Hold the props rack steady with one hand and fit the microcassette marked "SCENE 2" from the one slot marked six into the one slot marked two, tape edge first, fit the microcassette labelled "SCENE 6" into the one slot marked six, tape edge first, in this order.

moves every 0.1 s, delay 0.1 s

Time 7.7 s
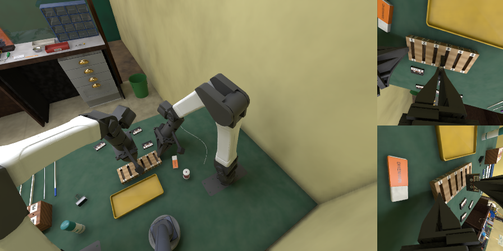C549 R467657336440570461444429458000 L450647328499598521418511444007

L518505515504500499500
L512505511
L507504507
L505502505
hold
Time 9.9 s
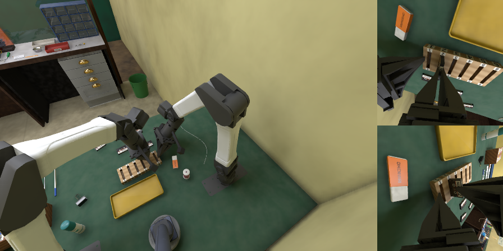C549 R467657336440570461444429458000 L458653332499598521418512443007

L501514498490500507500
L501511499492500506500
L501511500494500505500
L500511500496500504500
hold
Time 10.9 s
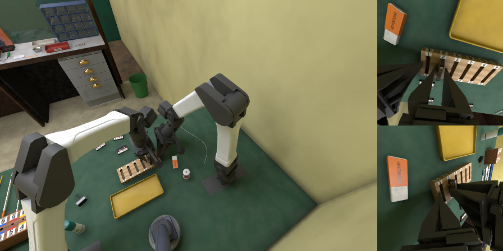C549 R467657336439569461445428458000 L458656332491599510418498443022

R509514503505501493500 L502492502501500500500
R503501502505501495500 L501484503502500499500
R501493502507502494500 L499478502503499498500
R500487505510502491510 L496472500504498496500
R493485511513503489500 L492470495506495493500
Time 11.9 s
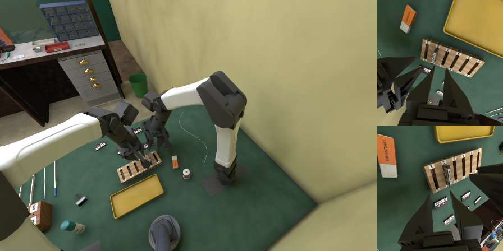C549 R459650345459590484427457447055 L451641326507596526428522435025

R477501522512503486500 L483485480511491486500
R480504517513503486500 L482485480511491486503
R487509511513503486500 L482485481511491487500
R493511507511503487500 L483486483510491488500
R497510504508503490500 L487489487508493490500
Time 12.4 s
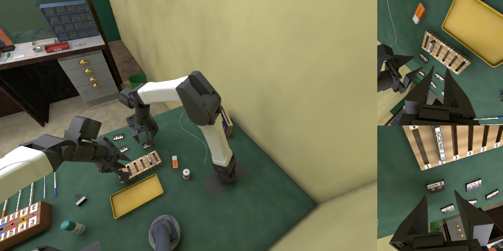C549 R450652354479598506418486445064 L442634317521587545446549432028

R497507502506502493500 L491493490506495493500
L496496494503498496500
hold
R499502500
L499500500500499499500
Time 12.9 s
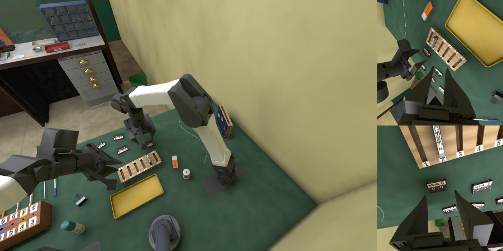C549 R449654355487598513416496446064 L439631314525582552453557432028

R499503500
R501507501
R502511502499500499500
R503516502499499499500
R504518503
R504518503499499499500
R502517502
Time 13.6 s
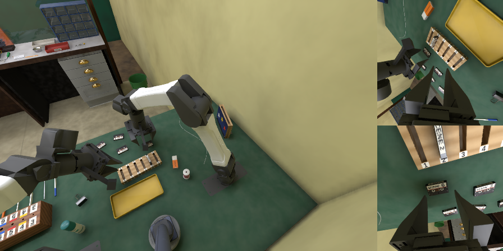C549 R450658356486598513416496445064 L439631314525582552453557432028

R501514500
R502512500
hold
hold
hold
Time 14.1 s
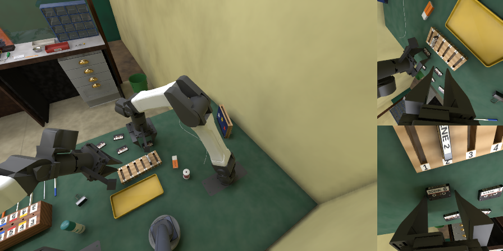C549 R450661356486598513417496445064 L439631314525582552453557432028

R502506499499500498474
hold
R501505500
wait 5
R498497500499501501500
R497491501498502501500 L501499500
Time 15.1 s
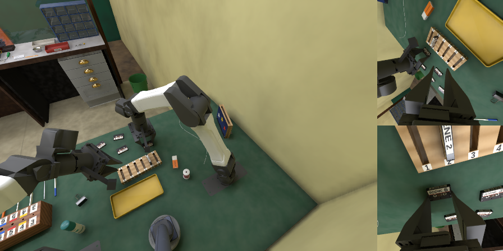C549 R450661356487598513416497445049 L439631314525582552453557432028

R498488499496505500500
R498488498494508500500 L500499500
R497489496491512499500
R497488494488514499500
R498487492487516499500
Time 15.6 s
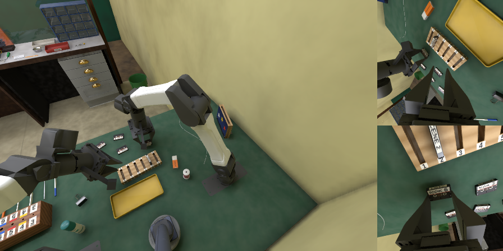C549 R450656355489599506411493456049 L439631314525582552454557432028

R499487491487516499500
R499488489487516499500
R498488487487516499500
R498490481487515499500
R497491476487515499500
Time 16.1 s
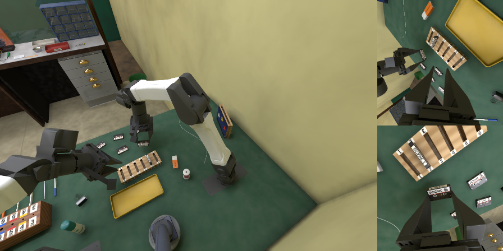C549 R449649349490599488402487482049 L439631314525582552454557432028

R497492477487515500500
R496491476487515501500 L500499500501500499500
R495490476488515501500 L501500502502499497500
R495489476488516501500 L501502503503497495500
R496489476488515501500 L502505506505495493500
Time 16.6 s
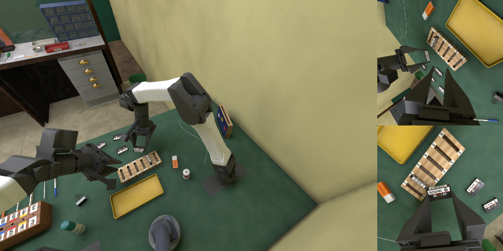C549 R447647338486594470401488510049 L439632314526581553455559433028

R497490476487515501500 L505508508508494491500
R497491476487514500500 L508509509509494489500
R497491478488513500500 L509508509509494489500
R497491482491510501500 L507505507507495491500
R499493486494507501500 L506503504505497493500
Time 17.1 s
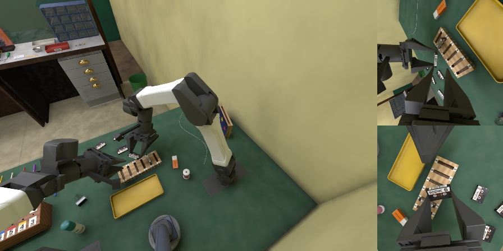C549 R446644328478587456407494536049 L442636318531569565472572437028

R500495491497504501500
R500496495 L503501500
L502500499501501499500
hold
L503501499
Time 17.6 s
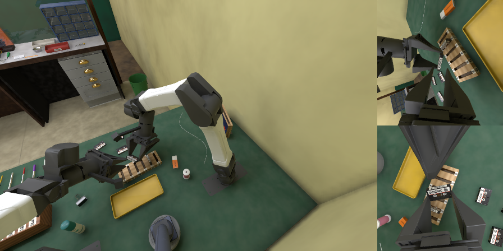C549 R446643326476586454409495540049 L442636320533565568476576439028

L502501503500500499500
L502503507
L503506512499500498500
L504507515499500497500
L506505515
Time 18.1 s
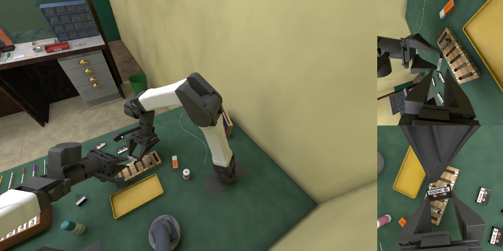C549 R446643326476586454409495540049 L443639322533566567477575438028

L506503514
L506502513502499500500
L506503512
L505502510
L503501508
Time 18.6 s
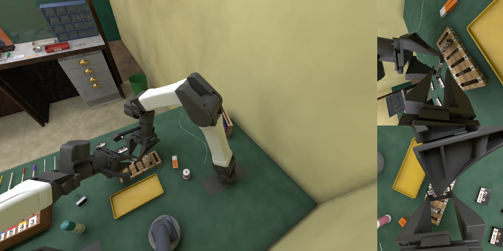C549 R446643326476586454409495540049 L445643326533566567477575437028

hold
L502497505
hold
L501497505501500499472
hold
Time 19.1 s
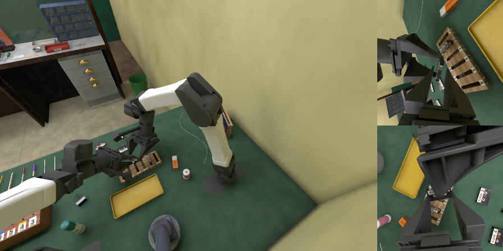C549 R446643326476586454409495540049 L445643327533566567477575437015

hold
hold
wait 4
R499496498499500501515
hold
R498495499500500502500
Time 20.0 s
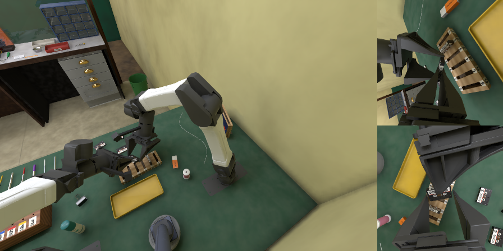C549 R446643326476586454409496540064 L446643327533566567478575437007

R498493501
R500489503
R501485505501500501500 L501497504501500500500
R502482509503499503500 L500496502500501501500
R502481510505498504500 L497495499499502502500
R502487506506495505500 L494494493497504504500
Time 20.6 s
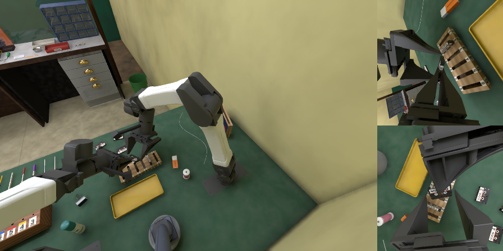C549 R447640328476586455408495540064 L445643327533567567476574437007

R502493500508492506500 L490492489495506505500
R502497498510491507500 L489493489493508507500
R502499497511490508484 L490497491491510509500
R504502495510490508500 L493499493491512510500
R505504496510489508477 L495502495490512511500
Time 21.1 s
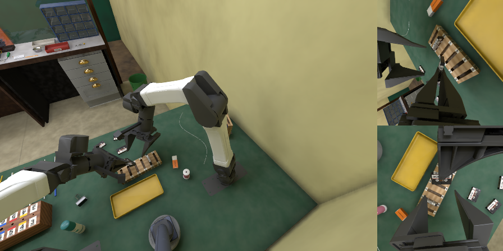C549 R448638328472589463405481526048 L441643322531579553460562432007

R504507496511489508500 L496504496490511511500
R503510497513489509484 L495505497489511511500
R504512496513489509500 L496505497489512511500
R503514496512489509484 L497504497490512511500
R500518496509490507500 L496504497490511511500
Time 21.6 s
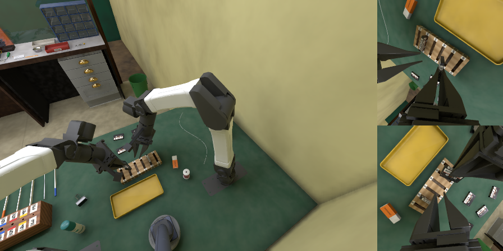C549 R450643326465590474406465504006 L438645320524591532437540433007

R499522495506493504500 L495504498490511511500
R498522496 L495504498490511511500
R498523496 L494505497491510510500
R500522498 L492507495493506507500
R503519498 L491508494495503504500
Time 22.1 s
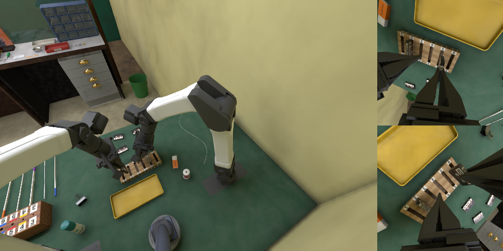C549 R448652324462589477409459495000 L436647318512598514422518440007

R506518500501500496500 L495504496498502501500
R510519501502501494500 L497501499501501500500
R513521502503501493500
R516524502503500491500
R518525502503500490500
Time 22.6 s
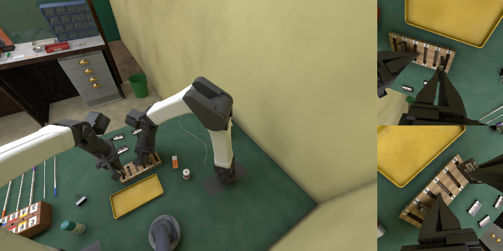C549 R449656325463590478408461495000 L434648317511599513420516442007

R519526501
hold
hold
L497502499
L495504499501501502500
L494506499
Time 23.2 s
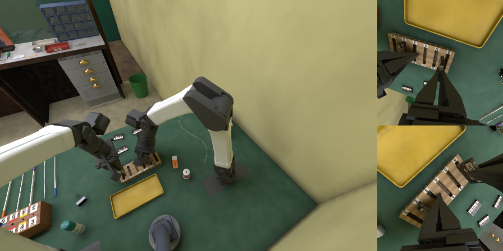C549 R449656324463590478408461494000 L434649317511599513420516442007

L494506499502501502500
L494508498501501502500
L495508498499501502500
L496508499
L496510498499500501500
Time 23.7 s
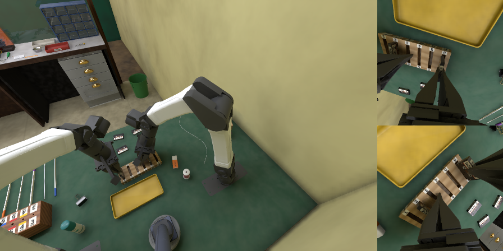C549 R449656324463590478408461494000 L432652316508599513419514443007

L496508495498500501500
L497505492
L497505489497501501500
L497506486495501501500
L499506486493501502500
